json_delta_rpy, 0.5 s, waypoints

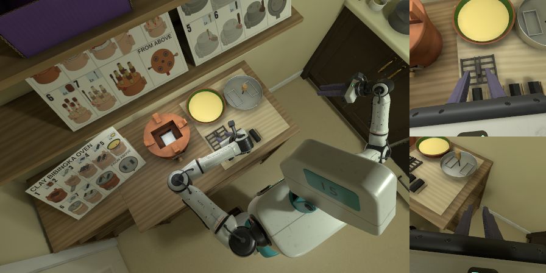R 392 -495 194, 61 29 -74, 42 -91 -1, 26. L 466 32 90, 48 3 -88, 5 -100 0, 40. Base. Camera 184 308 1229, 28 -17 -95, -52 -86 0

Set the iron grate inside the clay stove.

{"right": {"position": {"x": 1.1, "y": 1.7, "z": 0.0}, "rotation": {"roll": -0.1, "pitch": 0.1, "yaw": 0.0}}, "left": {"position": {"x": 0.0, "y": 0.0, "z": -0.1}, "rotation": {"roll": 0.0, "pitch": -0.1, "yaw": 0.1}, "grip": 0.30}, "base": {"forward": 0.0, "left": 0.0, "turn_left": -0.7}}
